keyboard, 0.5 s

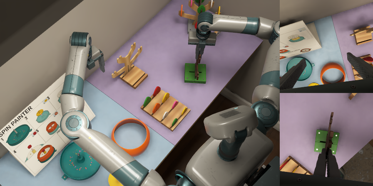R 263 1467 1098, 0 100 0, 100 0 -9, 5. L -259 1329 883, 0 100 0, 75 0 67, 128. Camera 1636, -2 86 51, 100 3 0

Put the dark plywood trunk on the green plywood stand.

R> d1 f4 s1 x5
